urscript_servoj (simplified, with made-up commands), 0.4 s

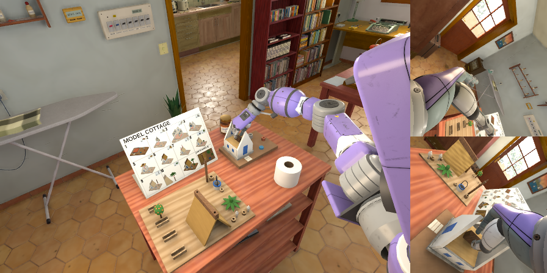R joints 143 100 -125 51 132 -65 -103, 326 -709 927, 20 -25 -95, 81 59 1, 10, tips 15 28 124, 16 61 126, 7 45 63, -10 42 56. L joints 76 45 -11 135 63 -74 126, 481 96 1269, 29 -95 -5, -90 -29 31, 96, tips 15 12 123, 21 -106 124, 4 -106 125, -13 -107 122. Torso joints 428. Base. Camera 379 162 1597, 10 -79 -61, -100 -7 -7
right: servoj([2.5042, 1.7524, -2.1799, 0.8906, 2.2954, -1.1303, -1.7969])
right: rq_move(228)
right: set_thumb([0.015, 0.028, 0.124])
right: set_index([0.016, 0.061, 0.126])
right: set_middle([0.007, 0.045, 0.063])
right: set_ring([-0.010, 0.042, 0.056])
left: servoj([1.3191, 0.7822, -0.1910, 2.3489, 1.1022, -1.2877, 2.2055])
left: rq_move(0)
left: set_thumb([0.015, 0.012, 0.123])
left: set_index([0.021, -0.106, 0.124])
left: set_middle([0.004, -0.106, 0.125])
left: set_ring([-0.013, -0.107, 0.122])
set_torso([0.428])
set_base([0.000, 0.000, 0.0000])

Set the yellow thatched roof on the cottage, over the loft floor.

right: servoj([2.4320, 1.8468, -1.8222, 1.1606, 2.0161, -1.2261, -1.5141])
right: rq_move(187)
right: set_thumb([0.015, 0.019, 0.125])
right: set_index([0.015, 0.075, 0.125])
right: set_middle([0.007, 0.044, 0.070])
right: set_ring([-0.010, 0.040, 0.065])
left: servoj([1.3182, 0.7827, -0.1900, 2.3492, 1.1029, -1.2875, 2.2054])
